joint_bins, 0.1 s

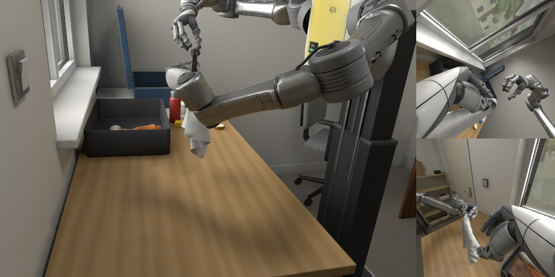R joints 61 76 -51 127 100 -43 43, 549 -134 426, -30 52 -80, 85 52 3, 35, tips 14 25 134, 26 76 136, 7 76 136, -11 43 71. L joints 58 53 -81 90 10 45 155, 586 32 376, -61 -79 8, -78 61 14, 0, tips 18 -46 134, 27 -56 136, 7 -50 133, -11 -47 60. Torso joints 830. Base. Camera 791 1065 551, -24 -90 -36, -97 23 5

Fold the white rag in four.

123 127 125 131 111 136 148 86 128 128 128 128 128 128 128 128 128 128 128 128 128 128 128 128 128 128 128 0 128 128 128 128 128 128 128 128 128 128 128 128 128 128 128 128
